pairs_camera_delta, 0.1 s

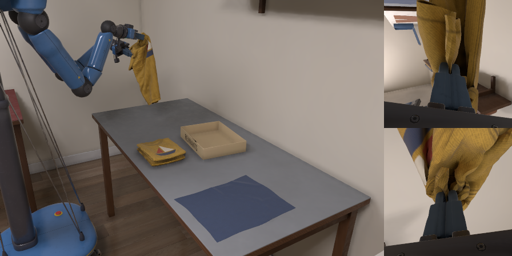R -276 -494 1810, 59 -3 80, -78 -25 57, 4. L -341 -420 1903, 77 45 -46, 64 -50 58, 3. Base. Camera 1553, 1 -92 -38

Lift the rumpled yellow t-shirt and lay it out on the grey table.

R: position x=+5 y=+5 z=+2 rotation rx=-0.3 ry=-0.2 rz=+0.4 grip=-4 | L: position x=-11 y=-15 z=+1 rotation rx=+7.2 ry=-3.1 rz=-1.6 grip=-3 | base forward=+0 left=+0 turn_left=+0.0
